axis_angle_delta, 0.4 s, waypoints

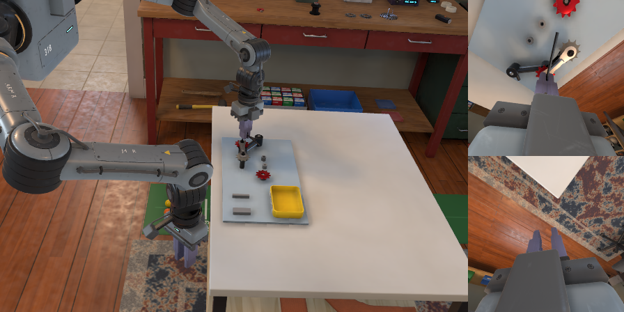R 480 -339 114, 0 0 -100, 81 -59 0, 22. L 566 233 101, 0 0 -100, -76 -65 0, 3. Base. Camera 623 -1109 984, -5 81 -59, 99 12 7

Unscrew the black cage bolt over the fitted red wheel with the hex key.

right position: 0.0 0.0 0.0
left position: -0.9 -0.2 0.0; rotation: 0.00 0.00 -1.00 54.8; gripper: 0.0
base: 0.0 0.0 0.0
